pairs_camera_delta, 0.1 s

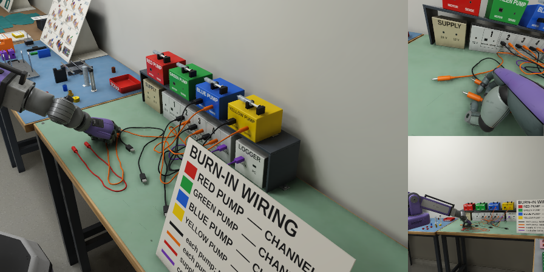R -345 8 1429, -9 55 83, 97 -13 19, 6, tips 18 29 104, 18 65 104, 6 36 87, -9 31 78, -18 32 70. Base. Camera 1530, -1 -86 -51

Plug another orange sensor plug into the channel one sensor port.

position x=+0 y=+5 z=+2 rotation rx=-0.1 ry=-0.1 rz=+0.0 grip=-1 thumb thumb_x=+0 thumb_y=+1 thumb_z=+0 index index_x=+0 index_y=-1 index_z=+1 middle middle_x=-1 middle_y=+0 middle_z=+0 ring ring_x=+0 ring_y=+0 ring_z=-1 little little_x=+1 little_y=+1 little_z=+1 | base forward=+0 left=+0 turn_left=+0.0
